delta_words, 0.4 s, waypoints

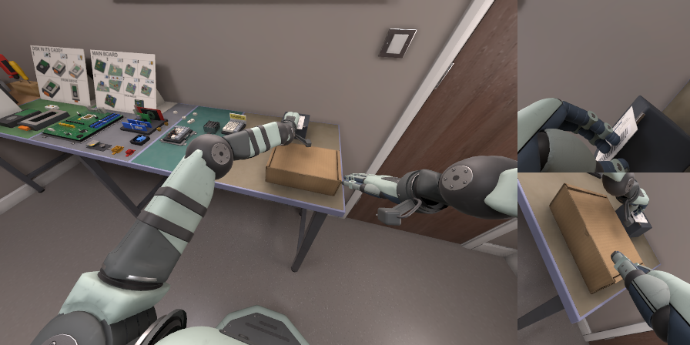R 233 329 213, 0 100 -4, -7 4 100, 25, tips 47 87 63, 22 121 81, 4 129 86, -15 121 82. L 148 383 652, 19 77 61, -24 64 -73, 14, tips 13 -27 105, 20 -52 106, 5 -55 106, -9 -34 55. Base. Head 16 45. Camera 1260, 0 71 70, 100 0 0

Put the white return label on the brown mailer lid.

R right 0 close 1t501500500i500500499m499500500r500500500 L down 1 tipaway 0 close 7t500492500i500501499m500499500r501500500 B500500500
